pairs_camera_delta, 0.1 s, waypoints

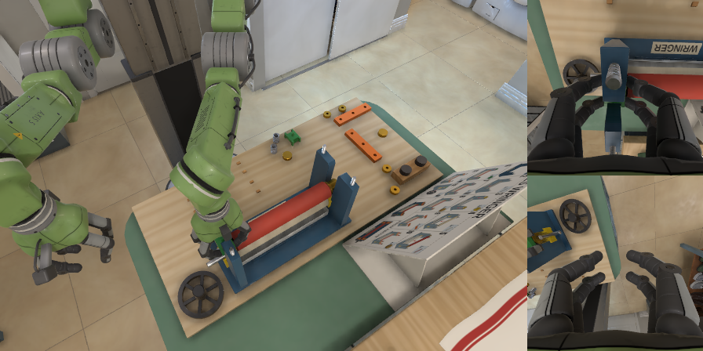R -309 137 563, 3 55 84, -94 30 -16, 33, tips 18 -25 147, 18 24 146, -18 24 147, -18 -24 146. L -86 140 684, 2 55 83, 85 -44 27, 25, tips 18 20 145, 18 -21 146, -18 -21 145, -18 20 145. Base. Camera 800, -3 -55 -83

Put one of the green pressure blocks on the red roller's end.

R: position x=+0 y=+0 z=+0 rotation rx=-0.2 ry=+0.0 rz=+0.7 grip=-1 thumb thumb_x=+0 thumb_y=+0 thumb_z=+0 index index_x=+0 index_y=+0 index_z=+0 middle middle_x=+0 middle_y=+0 middle_z=+0 ring ring_x=+0 ring_y=+0 ring_z=+0 | L: position x=+0 y=+0 z=+0 rotation rx=+0.1 ry=+0.0 rz=+0.1 grip=-12 thumb thumb_x=+0 thumb_y=+1 thumb_z=+0 index index_x=+0 index_y=-1 index_z=+1 middle middle_x=+0 middle_y=-1 middle_z=+1 ring ring_x=+0 ring_y=+1 ring_z=+1 | base forward=+0 left=-1 turn_left=+0.0
